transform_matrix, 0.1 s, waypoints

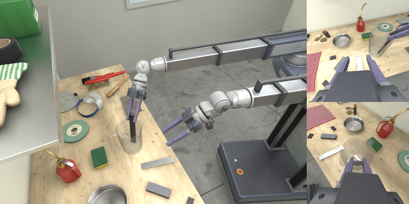R 957 140 160, 28 62 -73, 91 -41 0, 25. L 805 277 193, 79 15 -59, 18 -98 0, 52. Camera 848 714 801, 1 -73 -69, -100 4 -5
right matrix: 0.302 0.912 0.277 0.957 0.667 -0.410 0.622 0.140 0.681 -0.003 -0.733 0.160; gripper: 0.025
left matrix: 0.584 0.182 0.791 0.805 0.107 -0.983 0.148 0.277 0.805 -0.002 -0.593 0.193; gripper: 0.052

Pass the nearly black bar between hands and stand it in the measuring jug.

right matrix: 0.301 0.912 0.280 0.958 0.662 -0.411 0.627 0.140 0.687 -0.004 -0.727 0.160; gripper: 0.035
left matrix: 0.585 0.173 0.792 0.806 0.102 -0.985 0.139 0.276 0.805 -0.001 -0.594 0.194
